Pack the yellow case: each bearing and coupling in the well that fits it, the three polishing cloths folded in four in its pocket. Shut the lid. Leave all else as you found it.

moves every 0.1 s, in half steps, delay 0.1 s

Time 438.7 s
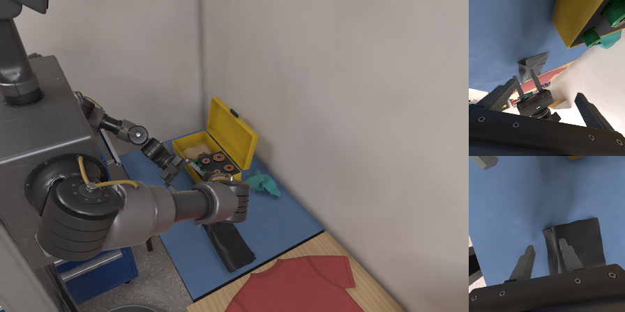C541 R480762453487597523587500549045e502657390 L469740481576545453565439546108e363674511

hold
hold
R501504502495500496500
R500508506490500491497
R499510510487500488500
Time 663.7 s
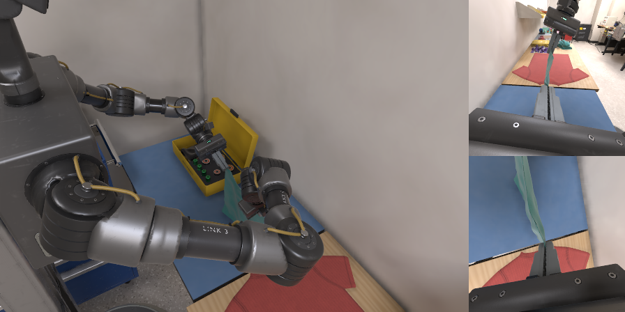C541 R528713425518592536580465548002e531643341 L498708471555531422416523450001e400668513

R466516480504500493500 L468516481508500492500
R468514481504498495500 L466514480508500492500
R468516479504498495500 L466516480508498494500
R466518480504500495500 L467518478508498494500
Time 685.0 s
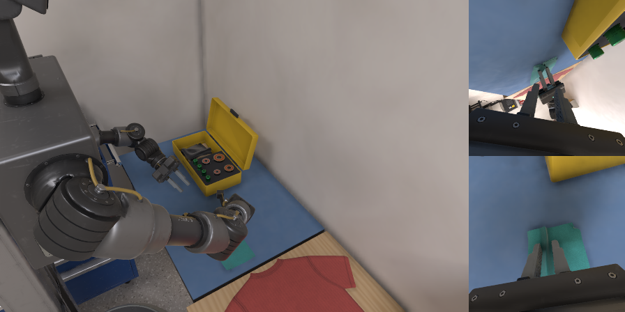C541 R489766460471582549586500551022e498672376 L460745484573547450568437539028e361690489

hold
R500500500500500500495
hold
hold
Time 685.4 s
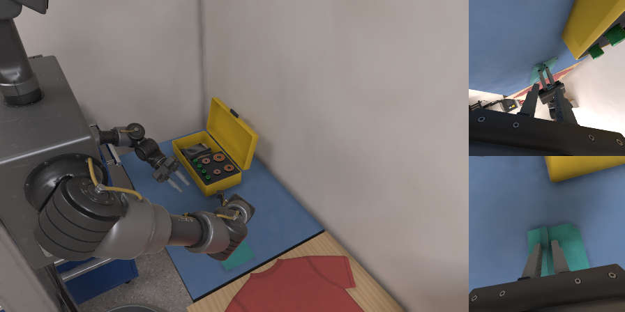C541 R489766460471582549586500551018e498672376 L460745484573547450568437539028e361690489

hold
R500500500502500501495
hold
R501500498500500500500
hold
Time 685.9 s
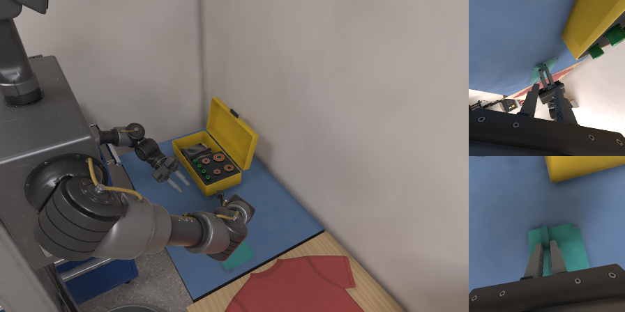C541 R489766460470582550586500551013e498672376 L460745484573547450568437539028e361690489

R500500500500500500496
hold
R500500500500500500497
hold
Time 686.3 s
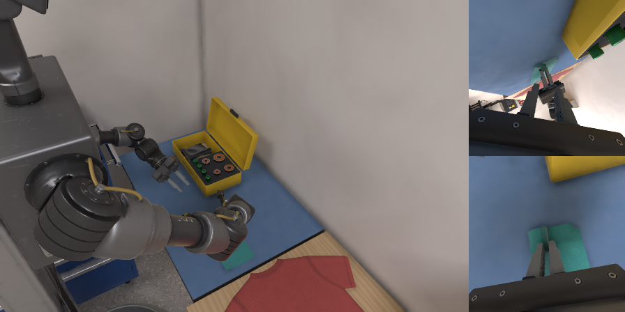C541 R489766460471582549586500551004e498672376 L460745484573547450568437539028e361690489

R500500500500500500503
R500500500
R500500500500500500495
hold
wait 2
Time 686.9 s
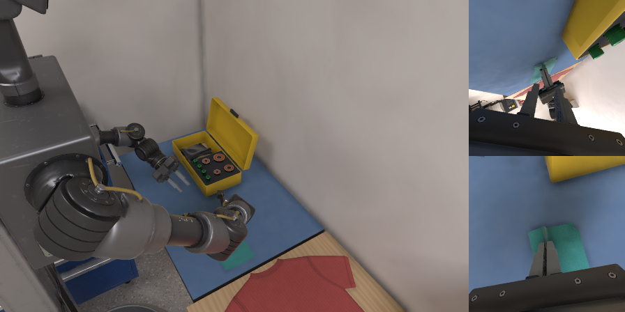C541 R489766460470582549586500551002e498672376 L460745484573547450568437539028e361690489

hold
hold
R500498500
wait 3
R501490498503500503500
R501480496509500505500
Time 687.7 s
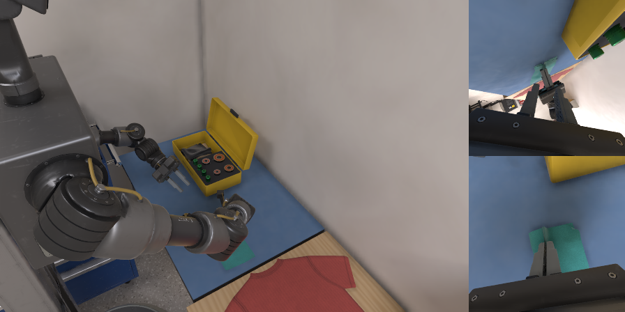C541 R489766460470582549586500551002e499672375 L460745484573547450568437539028e361690489

R502472494512500508500
R500470494514500508500
R500468492514500508500
R500470492512500508500
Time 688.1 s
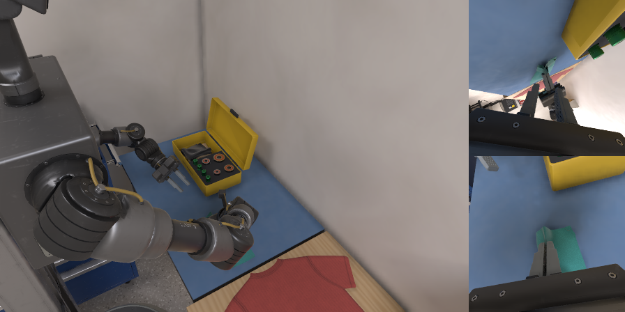C541 R489760459467576556586500551002e503673367 L460745484573547450568437539028e361690489

R500472492511500507500
R500476494509500507500
R500482494507500504500
R499486496507500504500
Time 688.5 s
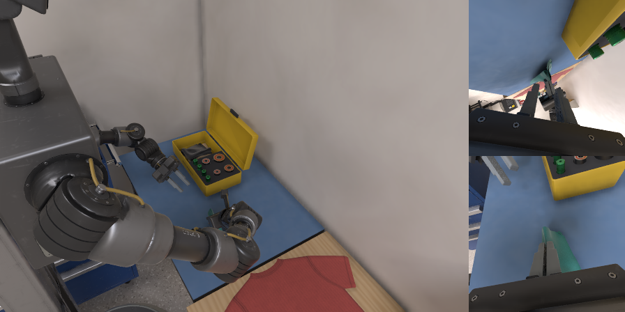C541 R489755457464571561586500551002e505673362 L460745484573547450568437539028e361690489

hold
R500496500
hold
hold
hold
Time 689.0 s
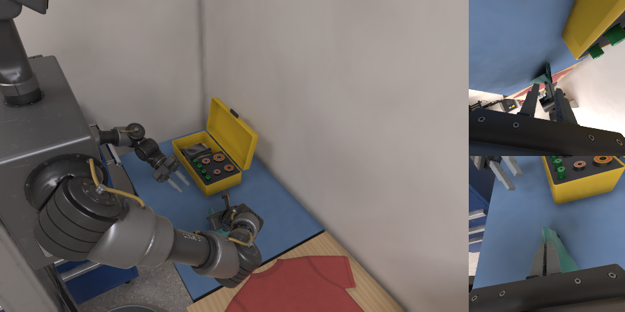C541 R489753457463568563586500551002e506674360 L460745484573547450568437539028e361690489

R499498498 L507504496495500505503
R497498497 L515508492489500509500
R495498496 L522512487484500514500
R497498497 L525512486481500517500
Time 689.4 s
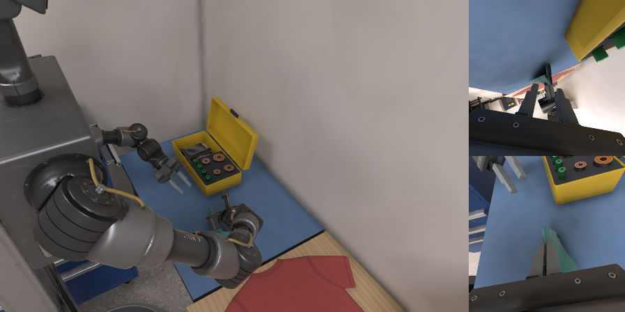C541 R488753456463568563586500551002e506674359 L462746482570547447571444543031e366690490

R497496495 L525514486481500517500
R495496495 L525514486481500517500
R493496494 L525514486481498517500
R493496496 L527512487481498517503
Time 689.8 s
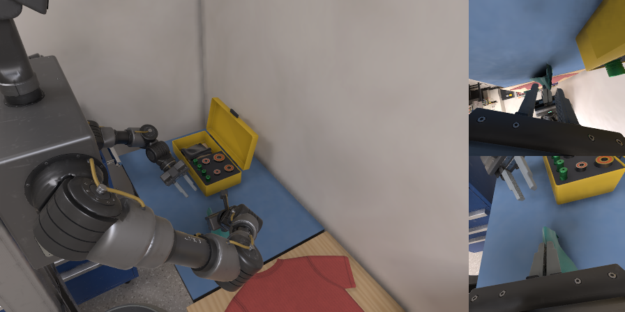C541 R488752455463568563586500551002e506674358 L467749480565548441576458550031e374690491

R495496496 L525514486481500517500
R495496496 L527514485481500517500
R495496495 L525514486481500517500
R495496495 L525512486483500518500
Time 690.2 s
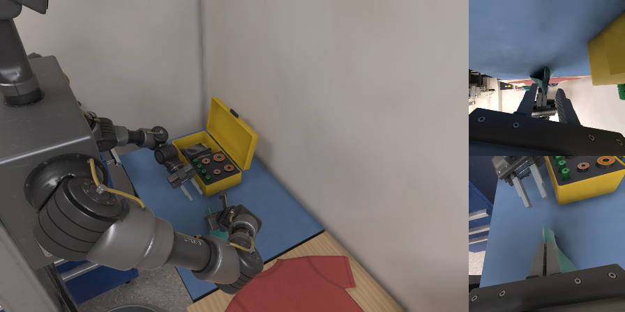C541 R486751455463568563586500551002e507674356 L473752477559546434580477555034e390687494

R495498495 L522512489484500514500
R497498497 L517510490486500513500
R497498497 L515508492489500509500
L512506495493500509500
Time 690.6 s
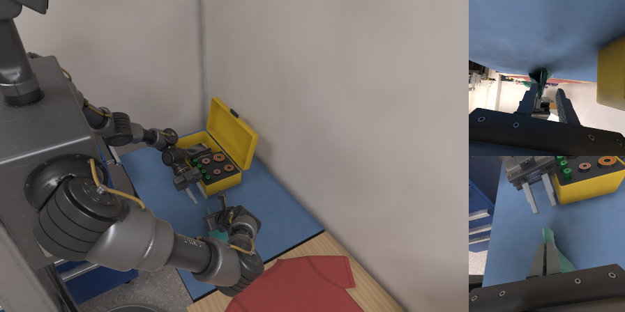C541 R486751454463568563586500551002e507675355 L476754475556544430581489557034e401683496

L507502498496500505500
R498498499
L498500499
hold
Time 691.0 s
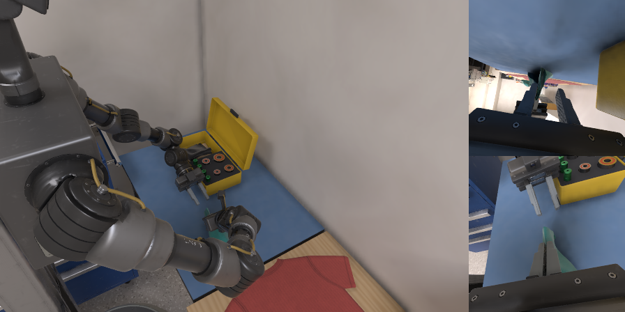C541 R485751454463568563586500551002e507675354 L477754475554544428581493558034e409680496

hold
hold
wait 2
R501492498 L500494479501500502500
R499484498 L495490480506496508500
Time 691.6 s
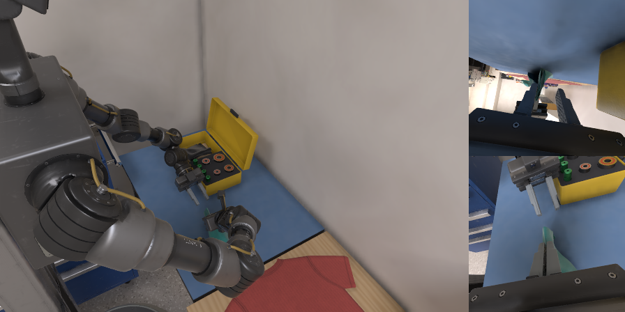C541 R485751454463568563586500551002e507675354 L477754475554544429581493558034e409680496

R499480496 L492490490511492511500
R497480495 L497490495513492512500
R501484496 L503496488511494511500
R502490499 L509502490509496511500
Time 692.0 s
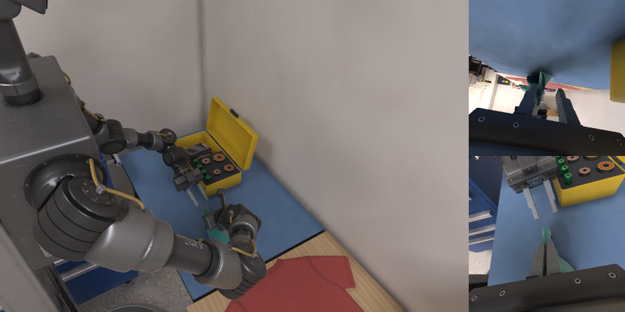C541 R485747453463568563586500551002e509674352 L477752471553553434580495560034e393689489

R502492499 L508502492508498508500
R500494500 L508500494507500506500
R498494499
R498498499 L501500498502500501500
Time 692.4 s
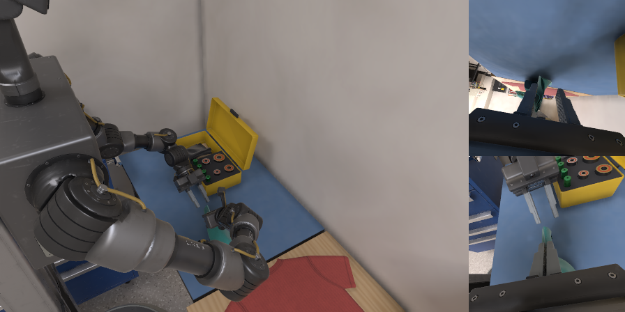C541 R486746453463568563586500551002e509673352 L478753470551560438579496561034e393690487

hold
hold
hold
hold
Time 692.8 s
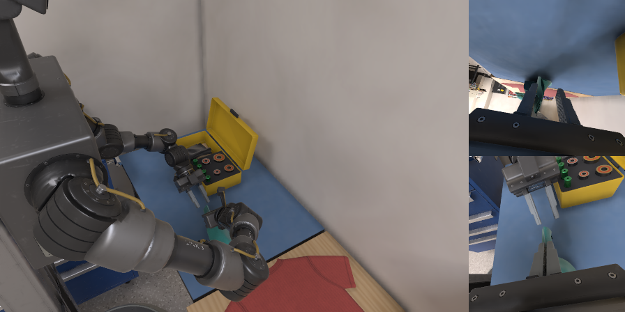C541 R486745453463568563586500551002e509673352 L478753470551560438579496561034e393690487

L504504495
L507510489
L511516484
L513518483
